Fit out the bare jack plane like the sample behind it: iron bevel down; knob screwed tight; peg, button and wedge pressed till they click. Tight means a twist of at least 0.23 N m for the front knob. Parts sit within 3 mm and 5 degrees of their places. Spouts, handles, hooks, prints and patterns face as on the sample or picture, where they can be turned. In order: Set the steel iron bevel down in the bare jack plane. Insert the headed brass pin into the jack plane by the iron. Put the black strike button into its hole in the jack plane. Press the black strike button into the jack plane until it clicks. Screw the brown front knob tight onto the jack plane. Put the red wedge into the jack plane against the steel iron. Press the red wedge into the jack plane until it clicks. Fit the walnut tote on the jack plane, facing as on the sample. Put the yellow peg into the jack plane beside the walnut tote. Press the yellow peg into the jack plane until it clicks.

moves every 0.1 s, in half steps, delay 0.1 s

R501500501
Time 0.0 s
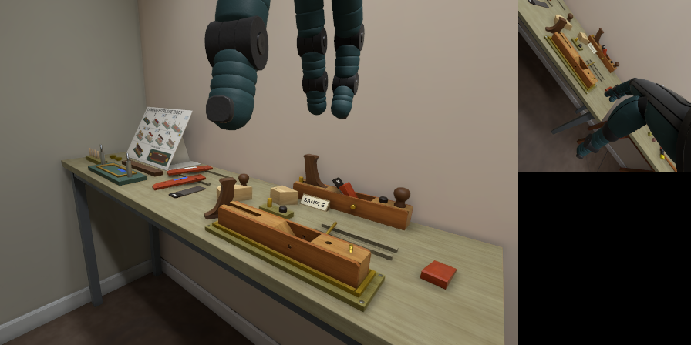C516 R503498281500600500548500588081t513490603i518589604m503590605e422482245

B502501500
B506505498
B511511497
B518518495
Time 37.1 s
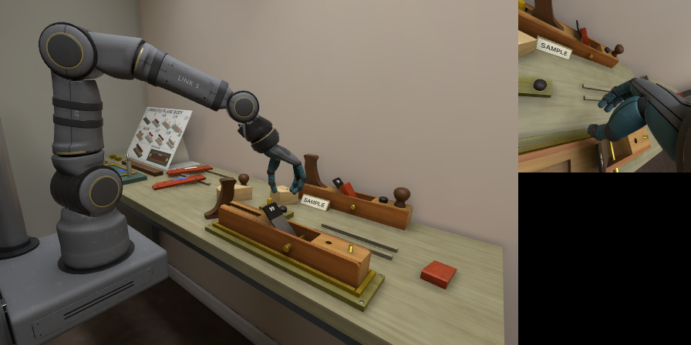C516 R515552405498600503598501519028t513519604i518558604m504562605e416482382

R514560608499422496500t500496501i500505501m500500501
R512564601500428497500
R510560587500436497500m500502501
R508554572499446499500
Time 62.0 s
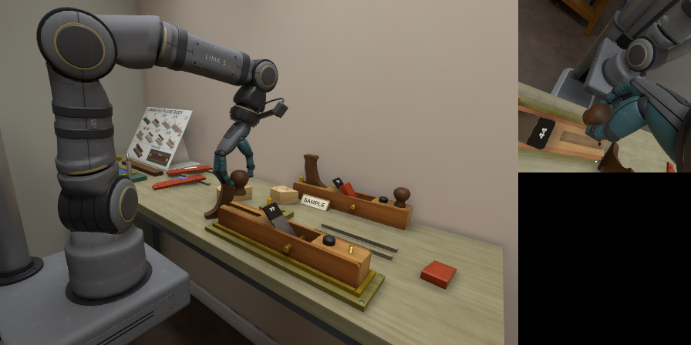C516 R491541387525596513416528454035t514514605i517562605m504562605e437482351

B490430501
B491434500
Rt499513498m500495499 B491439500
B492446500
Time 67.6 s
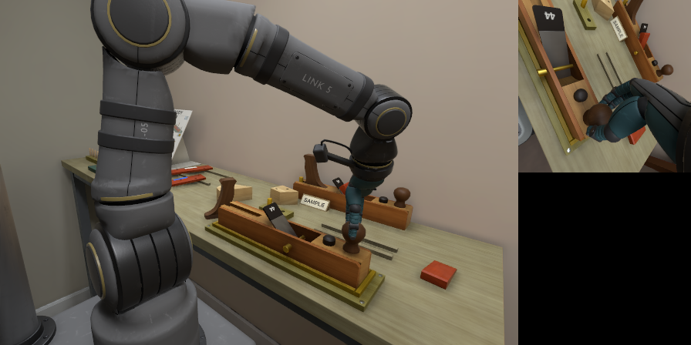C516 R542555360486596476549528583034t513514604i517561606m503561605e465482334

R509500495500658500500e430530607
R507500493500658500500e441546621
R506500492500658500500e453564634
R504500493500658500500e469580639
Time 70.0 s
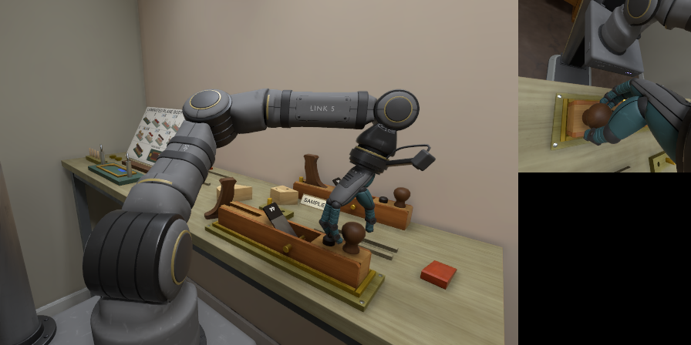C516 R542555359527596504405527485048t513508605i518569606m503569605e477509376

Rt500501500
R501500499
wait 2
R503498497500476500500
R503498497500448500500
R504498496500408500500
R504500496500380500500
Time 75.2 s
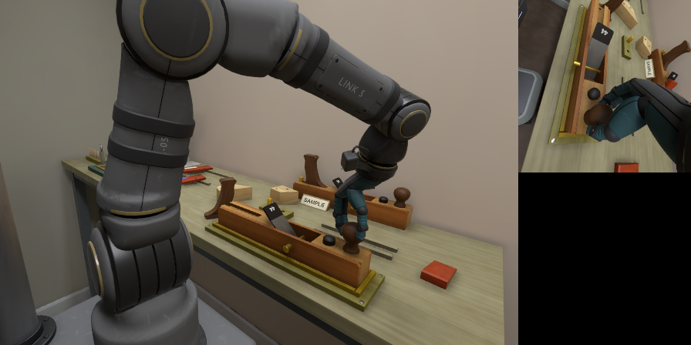C516 R542556360504596473484528595034t513515604i518561605m503562605e477483321

R510498499501654499500e410510617
R510498496501654499500
R509498495499652499500
R507498493500652500500e440550620
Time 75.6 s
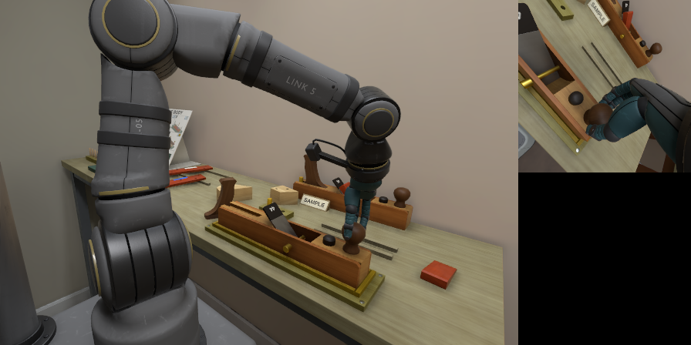C516 R542556360482596479561528575033t514515604i518561605m503561605e462483339

R507498493500652500500e452564622
R504498493500652500500
R503498492500654500500
R503498492500654500500
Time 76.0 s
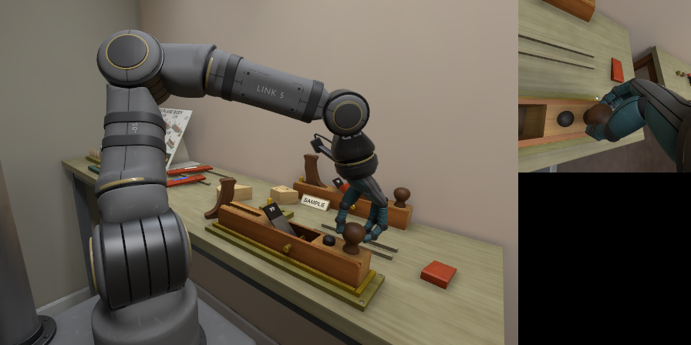C516 R543556360472596499596528504033t515515604i518561605m503561605e453492359

R500498492500654500500
R499498490499652501500
R497498491499652501500
R496498493499654501500
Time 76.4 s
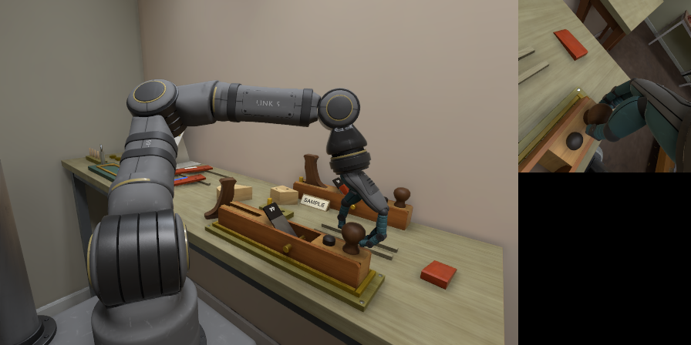C516 R543556360481596521566528431033t515515604i518561605m503561605e455507376

R495498494500654500500e570564539
R493498496500654500500e573548525
R493498498500654500500e565504499
R493498498500652500500e555454471
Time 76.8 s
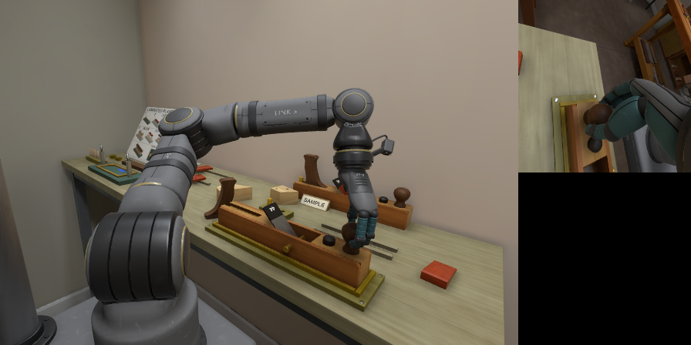C516 R543556359503596528491528404033t515515604i518561605m503561605e465518383

R493498501500652500500e547422448
R494498503500648500500t500514497i500491498m501494498e542438455
R496498504499630501500t500505500i500497500m500498500
R497498503500604500500t500499500i500501500m500501500
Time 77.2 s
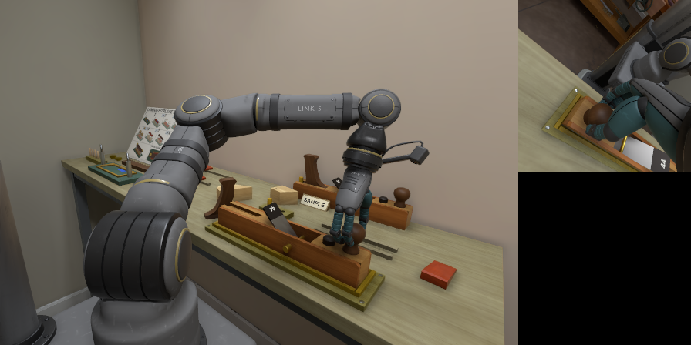C516 R543556359523596516423528443033t514515604i518561605m503561605e474510378

R499498501500564500500i500501500m500501500
R500498500500532500500t501499500i500502500m500502500
Rt501498500i500502500m500502500
Rt501495500i499506500m500506500
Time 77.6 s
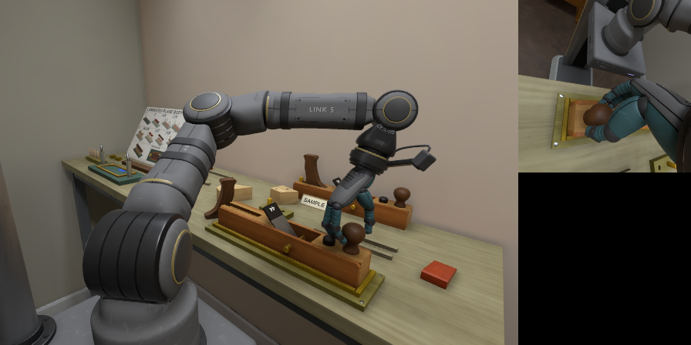C516 R542556359527596504405528483038t514513605i518563606m503563606e477510377

Rt499494500i499506500m500506500
Rt499497500i500505500
Rt498500500
R500500500500488500500
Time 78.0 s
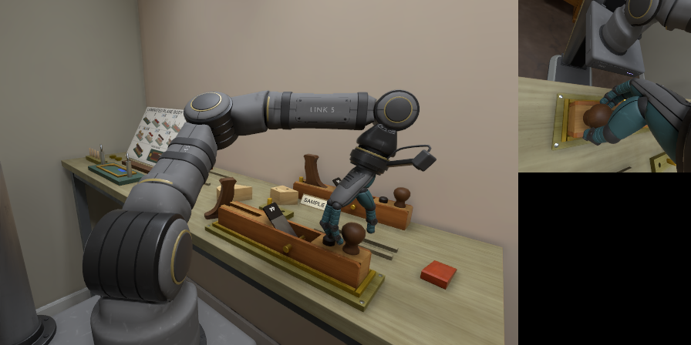C516 R542556359527596504405527484048t514508605i517569606m503569606e478510377

R501500499500464500500
R503500497500430500500e476476487
R504500496500394500500e463458475
R507498496500368500500
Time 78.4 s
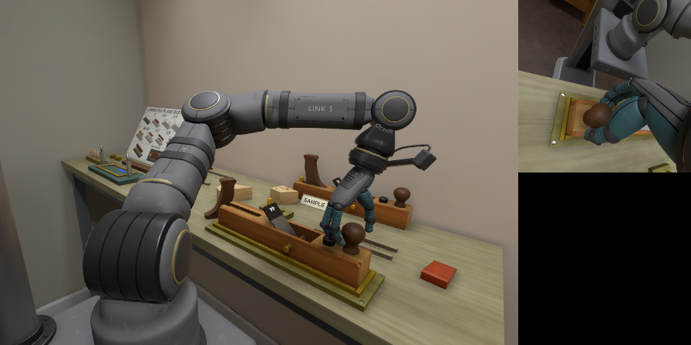C516 R542556359526596508409527470048t513509605i518569606m503570606e476509376

R507498496500354500500
R507498499500348500500
R507500499500348500500
R507500502499346501500
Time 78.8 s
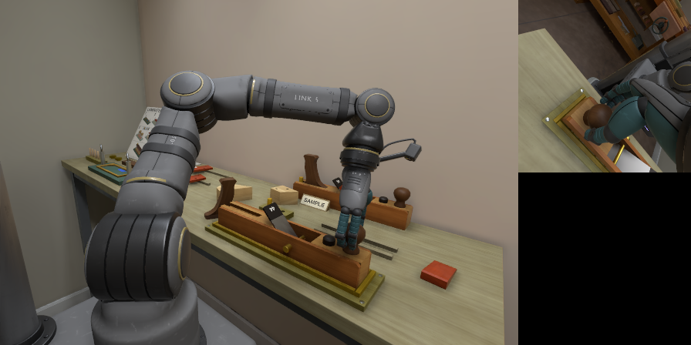C516 R543556359513596525454528415048t513509605i518569606m503570606e468501371

R507500502499348501500
R507500504499348499500
R505500506500348500500e462448410
R505500506500348500500e473452404
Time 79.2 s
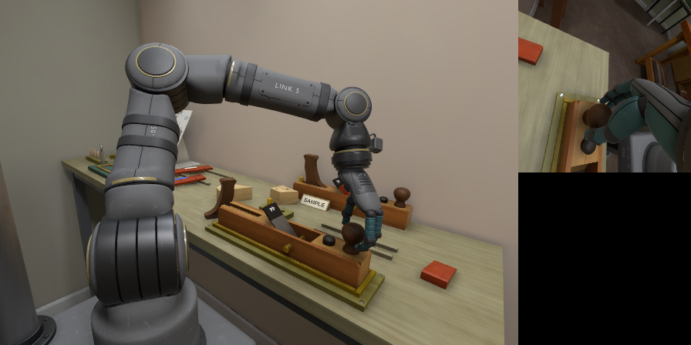C516 R543555359490596526534528410048t513509605i518569606m503570606e459492360

R504500507500348500500
R503500506500348500500
R501502507500348500500
R498502507500346500500
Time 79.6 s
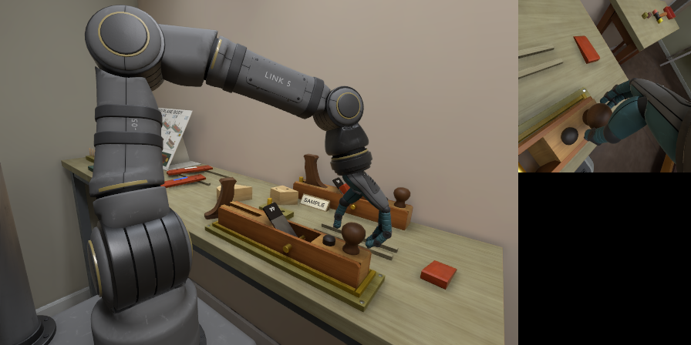C516 R543555360474596510590528466048t513509605i518569606m503570606e456485345

R498502507499346499500e525488457
R497502506499346499500e532494473
R497500503499348499500
R497500503500346500500
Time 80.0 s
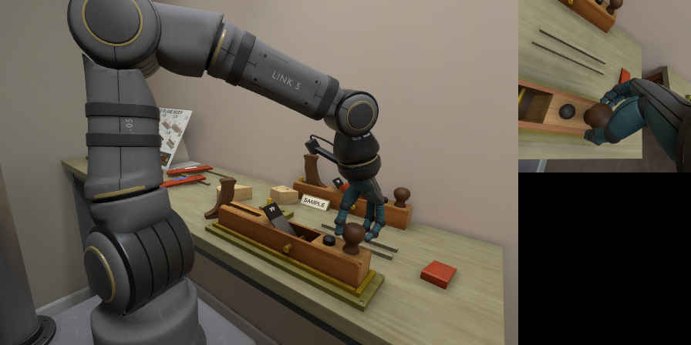C516 R542556360475596487585528545048t513509605i518569606m503570606e460482336

R496498501501346501500
R494500500503346500500
R494500500503346500500
R494500497501346499500
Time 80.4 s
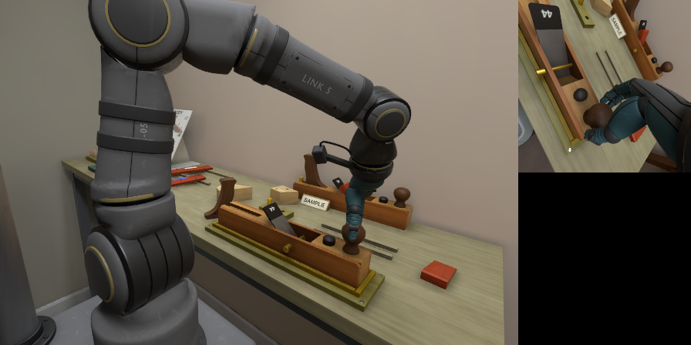C516 R542556360493596473522528593048t513509605i518569606m503570606e470482328

R496500496500346500500
R497498494500348500500
R499498493500348500500
R499500493500348500500
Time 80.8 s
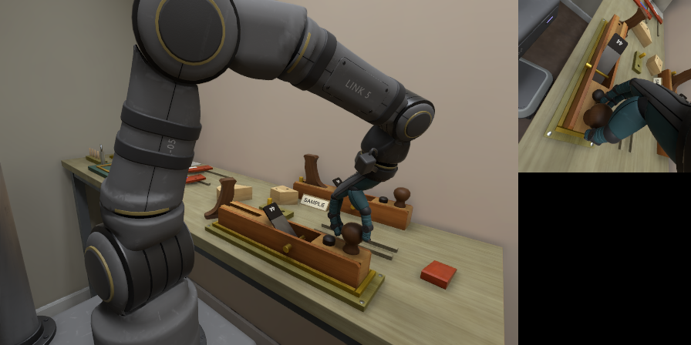C516 R542556359516596478444528578048t513509605i518569606m503570606e483484319

R502500493500348500500e557526482
R503500494500348500500
R504500496500348500500e533516500
R504500496500362500500t500506500i500495500m500494500
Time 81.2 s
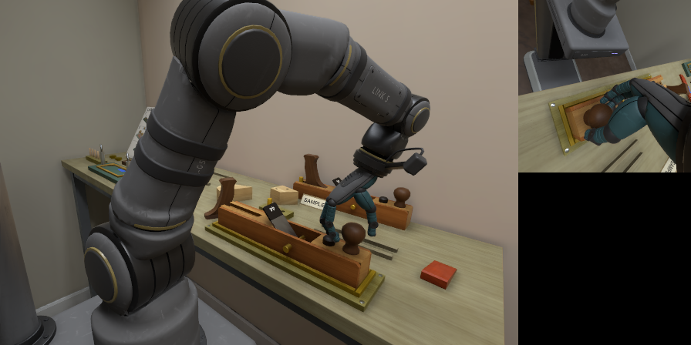C516 R542556359528596498404528509048t513509605i518569606m503570606e493489315

R503500497499384501500t500512500i500489500m500488500e522516485
R501498499t500509500i500491500m500491500e528522471
R500498500500488500500t500504499i500498499m500499499e522520474
R499500501500550500500t500511498i499497499m501500499
